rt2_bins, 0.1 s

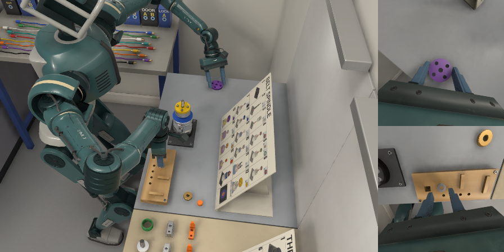R 332 -183 64, 0 0 -100, 18 -98 0, 37. L 499 284 17, 24 -43 -87, -86 -50 0, 55. Base. Camera 517 -911 1103, -8 65 -76, 99 13 1

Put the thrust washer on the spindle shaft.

0 128 128 128 128 128 128 169 127 126 135 128 128 128 153 128 128 128
